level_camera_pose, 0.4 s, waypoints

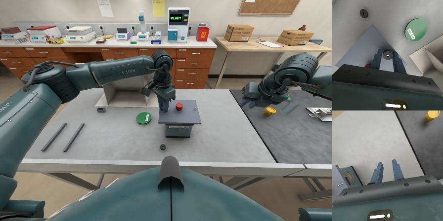R 344 317 348, 11 91 40, 96 0 -28, 26. L -13 355 371, 1 100 1, -58 0 82, 30. Base. Camera 497, 0 71 70, 100 0 0
R586579337511591540596500472026 L497589343501600501442500582030 B500500500

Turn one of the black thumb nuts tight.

L497589342501600500407500537040
